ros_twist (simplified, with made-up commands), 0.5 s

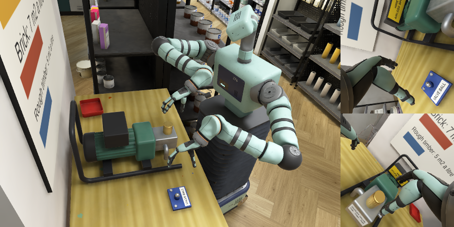R 461 26 260, 26 -2 -97, 96 -12 26, 80, tips 13 -6 104, 20 86 105, 5 86 105. L 555 251 183, 23 30 -92, -89 44 -8, 81, tips 13 10 103, 20 -89 104, 6 -90 105. Base. Camera 982 738 963, -45 -63 -63, -85 53 7

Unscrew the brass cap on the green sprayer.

right_twist: {linear: {x: 0.027, y: 0.008, z: -0.073}, angular: {x: 0.09, y: 0.35, z: -0.48}}
right_gripper: {position: 0.069}
right_thumb: {thumb_x: 0.000, thumb_y: 0.005, thumb_z: -0.001}
right_index: {index_x: 0.000, index_y: -0.005, index_z: 0.001}
right_middle: {middle_x: 0.000, middle_y: -0.011, middle_z: 0.000}
left_twist: {linear: {x: 0.000, y: 0.000, z: 0.000}, angular: {x: 0.00, y: 0.00, z: 0.00}}
left_gripper: {position: 0.081}
left_thumb: {thumb_x: 0.000, thumb_y: 0.000, thumb_z: 0.000}
left_index: {index_x: 0.000, index_y: 0.000, index_z: 0.000}
left_middle: {middle_x: 0.000, middle_y: 0.000, middle_z: 0.000}
cmd_vel: {linear: {x: 0.000, y: 0.000}, angular: {z: 0.000}}
